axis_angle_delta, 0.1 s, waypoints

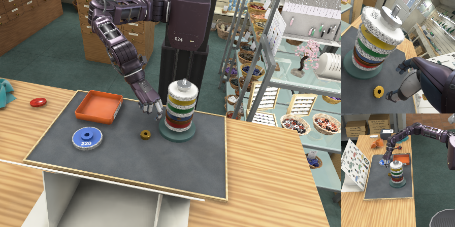R 598 -67 131, 0 0 -100, 49 87 0, 57, tips 13 4 105, 20 74 105, 5 74 105, -8 34 55, -18 33 50. Base. Camera 1192 36 661, -75 -4 -66, -14 99 10

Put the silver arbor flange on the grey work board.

position: -0.2 1.0 2.8; rotation: -0.53 0.64 0.56 0.2; gripper: 5.8; thumb: 0.0 -0.1 0.0; index: 0.0 0.1 0.0; middle: 0.0 0.1 0.0; ring: 0.0 0.0 0.0; little: 0.0 0.0 0.0
base: 0.0 0.0 0.0
